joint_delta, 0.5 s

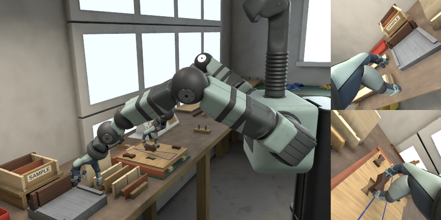R joints 136 37 10 107 33 15 -9, 523 -380 120, -3 -2 -100, 90 -45 -2, 44, tips 13 13 104, 21 69 105, 6 69 105, -9 36 46. L joints 127 7 25 78 20 -12 -19, 657 120 200, 1 0 -100, -98 18 -1, 62, tips 13 -2 104, 20 -76 105, 5 -76 105, -9 -34 55. Torso joints 798. Base. Camera 325 914 642, 9 -96 -25, -100 -8 -4

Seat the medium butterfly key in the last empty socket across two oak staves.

R414462512448503490513485t502531491i498482497m499484496r500500500 L500501500501500500500500t500500500i500500500m500500500r500500499 B500500500
